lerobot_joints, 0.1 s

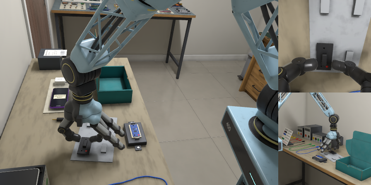R joints -26 40 -40 116 42 39 138, 643 -54 40, 0 0 -100, -100 -2 0, 28, tips 0 -27 158, 30 124 157, 0 24 160, -30 125 157. Torso joints 495. Base. Camera 504 498 624, -4 -83 -55, -100 -1 9
{"j1.pos": -26.4, "j2.pos": 40.5, "j3.pos": -40.3, "j4.pos": 115.6, "j5.pos": 41.9, "j6.pos": 39.3, "j7.pos": 137.5, "grip.pos": 18, "thumb_x.pos": 0.0, "thumb_y.pos": -26.6, "thumb_z.pos": 157.9, "index_x.pos": 30.3, "index_y.pos": 124.4, "index_z.pos": 157.3, "middle_x.pos": 0.0, "middle_y.pos": 24.4, "middle_z.pos": 160.4, "ring_x.pos": -30.3, "ring_y.pos": 124.7, "ring_z.pos": 157.0, "t1.pos": 495.4, "forward.pos": 0.0, "left.pos": 0.0, "turn_left.pos": 0.0}

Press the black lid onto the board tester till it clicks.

{"j1.pos": -25.9, "j2.pos": 41.3, "j3.pos": -39.5, "j4.pos": 115.6, "j5.pos": 42.7, "j6.pos": 38.5, "j7.pos": 136.9, "grip.pos": 16, "thumb_x.pos": 0.0, "thumb_y.pos": -25.6, "thumb_z.pos": 157.5, "index_x.pos": 30.3, "index_y.pos": 124.3, "index_z.pos": 156.3, "middle_x.pos": 0.0, "middle_y.pos": 22.3, "middle_z.pos": 159.4, "ring_x.pos": -30.3, "ring_y.pos": 124.7, "ring_z.pos": 156.1, "t1.pos": 495.4, "forward.pos": -0.2, "left.pos": 0.0, "turn_left.pos": 0.0}
